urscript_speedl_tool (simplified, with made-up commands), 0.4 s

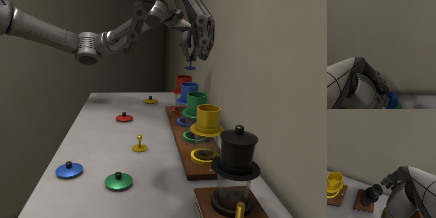R 5 48 449, 0 100 0, 97 0 -22, 104, tips 9 -10 133, 25 112 135, 7 113 135, -11 113 131. L 104 137 1001, 10 99 8, -79 13 -60, 4, tips 17 -39 134, 26 -58 135, 7 -59 135, -11 -47 61. Camera 344, 1 32 95, 100 -2 0

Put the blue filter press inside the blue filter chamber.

right: speedl(in_tool([-0.001, 0.000, 0.000, 0.00, 0.00, 0.00]), a=5)
right: rq_move(0)
right: set_thumb([0.000, 0.000, 0.000])
right: set_index([0.000, 0.000, 0.000])
right: set_middle([0.000, 0.000, 0.000])
right: set_ring([0.000, 0.000, 0.000])
left: speedl(in_tool([0.182, 0.160, -0.039, -0.01, 0.06, 0.45]), a=5)
left: rq_move(255)
left: set_thumb([-0.002, 0.005, 0.002])
left: set_index([0.001, -0.004, 0.003])
left: set_middle([0.001, -0.002, 0.004])
left: set_ring([0.000, 0.000, 0.000])
